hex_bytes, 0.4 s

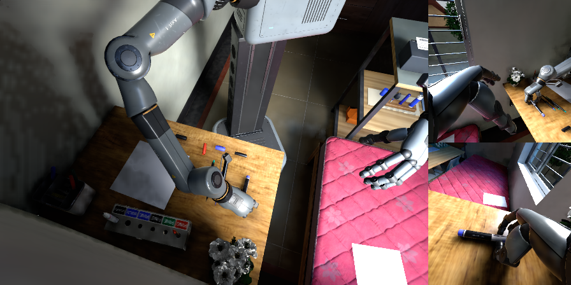R 83 752 218, 9 96 26, 81 8 -58, 3, tips 17 31 107, 25 57 108, 6 44 70, -13 40 63. L 357 489 245, -63 77 7, 33 18 92, 96, tips 17 13 122, 29 -106 123, 6 -107 125, -18 -107 121. Base. Camera 754, -1 86 51, 100 1 0

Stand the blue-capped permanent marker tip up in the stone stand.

82B7AA68A79172F82CFE880780580380C80580E8008017EB7FF80D7ED800800800800800800000800800800800800800800800800800800800800800800
